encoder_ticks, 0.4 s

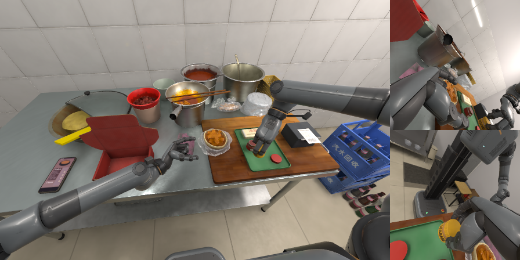R joints 72 85 -84 97 134 -84 -114, 459 -338 136, 1 2 -100, -66 75 0, 39, tips 15 18 123, 26 72 125, 6 74 125, -14 42 56. L joints 28 52 -59 117 126 10 20, 491 -55 141, -2 -100 1, -99 2 12, 53, tips 16 1 123, 28 -93 125, 6 -43 74, -13 -40 66. Torso joints 671. Base. Head -8 46. Camera 130 -11 627, 69 -10 -72, -14 -99 0
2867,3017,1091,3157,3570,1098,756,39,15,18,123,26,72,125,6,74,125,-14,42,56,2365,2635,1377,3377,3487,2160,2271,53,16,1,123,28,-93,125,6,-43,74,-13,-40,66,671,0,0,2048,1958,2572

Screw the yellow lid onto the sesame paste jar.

2835,2933,1053,3098,3482,1059,587,24,18,41,118,25,62,123,6,62,121,-13,42,56,2360,2632,1380,3375,3481,2157,2272,53,16,1,123,28,-93,125,6,-43,75,-13,-40,66,673,0,0,2048,1958,2571
